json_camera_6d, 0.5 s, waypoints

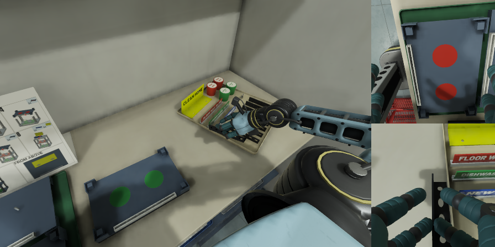R 143 15 654, -53 20 83, 63 -56 54, 14, tips 19 -15 131, 19 15 131, -19 7 128, -19 -7 128. L -486 351 202, 7 66 75, -49 -63 61, 112, tips 19 66 131, 19 -66 131, -19 -66 131, -19 66 131. Base. Head -39 46. Camera 1446, 0 -69 -72
{"right": {"position": [0.143, 0.015, 0.654], "rotation": [-0.566, -0.807, -0.168, 0.633, -0.556, 0.539], "gripper": 0.014, "thumb": [0.019, -0.015, 0.131], "index": [0.019, 0.015, 0.131], "middle": [-0.019, 0.007, 0.128], "ring": [-0.019, -0.007, 0.128]}, "left": {"position": [-0.486, 0.351, 0.202], "rotation": [-0.870, 0.408, -0.276, -0.487, -0.630, 0.606], "gripper": 0.112, "thumb": [0.019, 0.066, 0.131], "index": [0.019, -0.066, 0.131], "middle": [-0.019, -0.066, 0.131], "ring": [-0.019, 0.066, 0.131]}, "base": [0.000, 0.000, 0.000], "head": [-0.682, 0.804]}

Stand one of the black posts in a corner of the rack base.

{"right": {"position": [-0.060, 0.053, 0.565], "rotation": [-0.651, -0.644, 0.401, 0.752, -0.479, 0.453], "gripper": 0.014, "thumb": [0.019, -0.015, 0.131], "index": [0.019, 0.016, 0.131], "middle": [-0.019, -0.005, 0.122], "ring": [-0.019, 0.005, 0.122]}, "left": {"position": [-0.487, 0.351, 0.203], "rotation": [-0.870, 0.408, -0.276, -0.487, -0.630, 0.605], "gripper": 0.112, "thumb": [0.019, 0.066, 0.131], "index": [0.019, -0.066, 0.131], "middle": [-0.019, -0.066, 0.131], "ring": [-0.019, 0.066, 0.131]}, "base": [0.000, 0.000, 0.000], "head": [-0.681, 0.804]}
